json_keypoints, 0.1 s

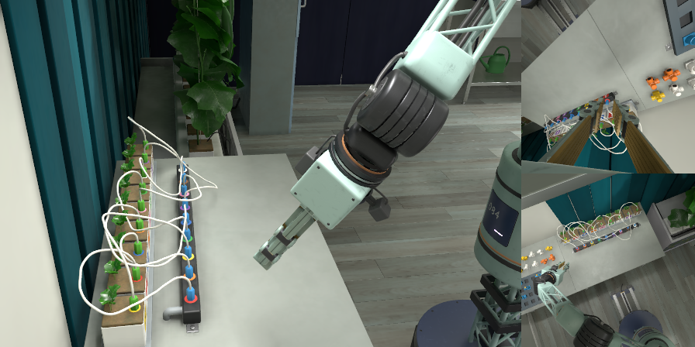R 858 374 1052, 39 -32 -86, 64 77 0, 24. Base. Camera 1007 1041 1583, -16 -86 -49, -99 16 4
{"arm": {"points": [811.2, 412.9, 1155.6, 844.0, 357.1, 1052.2, 872.1, 390.9, 1052.2]}, "base": [0.0, 0.0, 0.000]}

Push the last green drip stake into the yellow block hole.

{"done": true}
